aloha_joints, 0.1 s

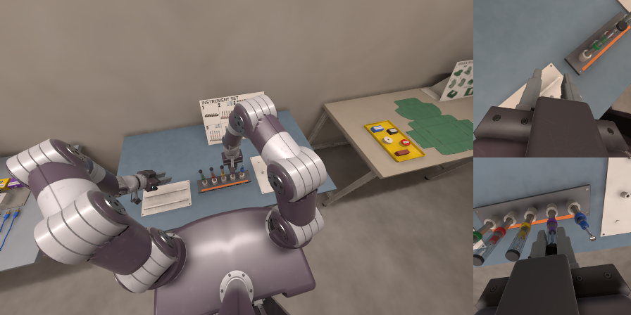R joints -16 27 41 90 0 22 16, 414 -87 155, 0 0 -100, 0 -100 0, 18. L joints 34 26 47 96 -96 -42 17, 421 249 179, 43 -52 -74, -76 -65 1, 34. Torso joints 852. Base. Camera 11 -14 886, 53 -12 -84, -23 -97 0
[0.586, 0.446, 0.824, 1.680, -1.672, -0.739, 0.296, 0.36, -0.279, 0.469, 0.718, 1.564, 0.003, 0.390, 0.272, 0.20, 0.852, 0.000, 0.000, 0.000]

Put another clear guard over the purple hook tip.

[0.586, 0.446, 0.824, 1.680, -1.672, -0.739, 0.297, 0.36, -0.280, 0.470, 0.717, 1.563, 0.002, 0.393, 0.274, 0.37, 0.852, 0.000, 0.000, 0.000]
